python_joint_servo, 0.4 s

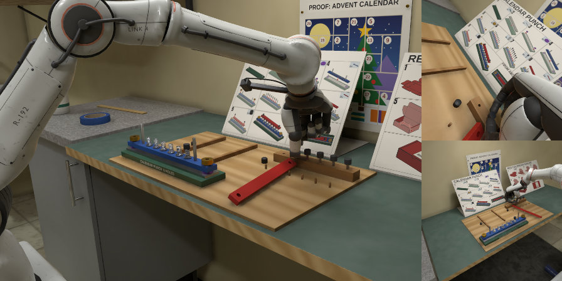R joints 23 31 77 24 61 -88, 753 -152 895, 6 3 -100, 88 48 7, 1, tips 24 49 154, 26 81 156, 9 62 98, -14 57 88, -30 57 79. Torso joints 363. Base. Camera -57 -750 1229, 63 72 -28, 74 -67 -5
arm.servo_j([0.402, 0.542, 1.338, 0.424, 1.057, -1.537])
arm.gripper.move(0.001)
arm.move_thumb(0.024, 0.049, 0.154)
arm.move_index(0.026, 0.081, 0.156)
arm.move_middle(0.009, 0.062, 0.098)
arm.move_ring(-0.014, 0.057, 0.088)
arm.move_little(-0.030, 0.057, 0.079)
torso.move(0.363)
base.move(0.000, 0.000, 0.000)

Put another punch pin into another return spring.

arm.servo_j([0.402, 0.538, 1.334, 0.418, 1.064, -1.533])
arm.gripper.move(0.000)
arm.move_thumb(0.025, 0.056, 0.152)
arm.move_index(0.027, 0.076, 0.154)
arm.move_middle(0.009, 0.062, 0.092)
arm.move_ring(-0.014, 0.058, 0.082)
arm.move_little(-0.030, 0.058, 0.075)
